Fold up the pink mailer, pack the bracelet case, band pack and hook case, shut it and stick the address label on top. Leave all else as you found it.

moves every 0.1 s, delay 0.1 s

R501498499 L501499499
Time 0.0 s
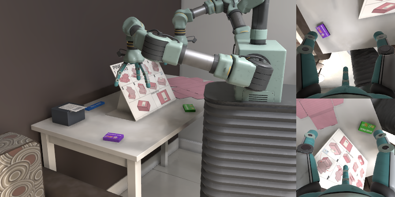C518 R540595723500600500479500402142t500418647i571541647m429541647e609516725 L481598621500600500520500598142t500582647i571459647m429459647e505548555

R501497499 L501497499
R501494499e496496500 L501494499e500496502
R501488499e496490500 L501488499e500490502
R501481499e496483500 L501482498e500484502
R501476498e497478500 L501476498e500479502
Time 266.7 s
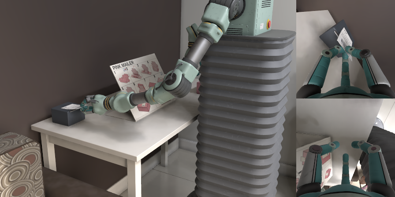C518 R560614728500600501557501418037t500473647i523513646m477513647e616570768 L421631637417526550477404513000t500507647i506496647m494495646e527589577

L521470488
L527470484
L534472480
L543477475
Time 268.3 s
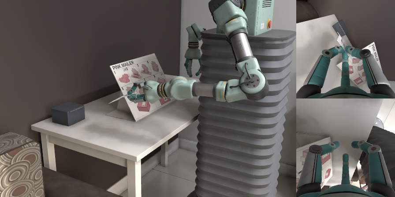C518 R560614728500600501557501418037t500473647i523513646m477513647e616570767 L480607601417526549477404514000t500507647i506496647m494496646e592580544

hold
hold
hold
hold
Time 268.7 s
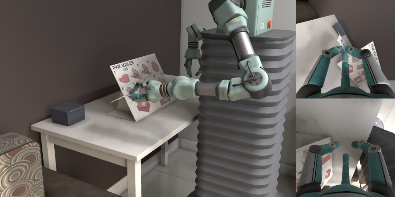C518 R560614729500600501557500417037t500473647i523513646m477513647e616570767 L481606600417526550478403513000t500507647i506496647m494496646e593579543

L502499499
hold
hold
hold
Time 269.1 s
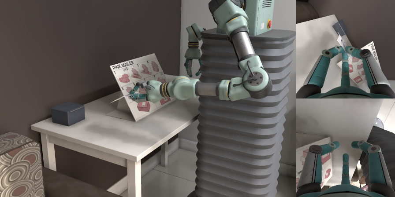C518 R560614728500600501557501418037t500473647i523513646m477513647e616570767 L481606600417526550478403513000t500507647i506496647m494496646e593579542

hold
B498495497
B495485491
B490473483
L506496503 B485463476
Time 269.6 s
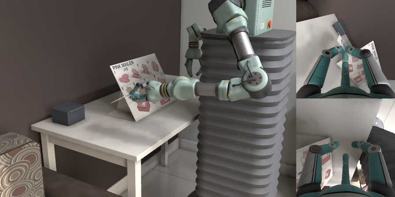C518 R562614730500600501556501417037t500473647i523513646m477513647e619570769 L481607602418526550477404513000t500507647i506496647m494496646e594579544

B481454471
B478446466
B476440462
B474436459
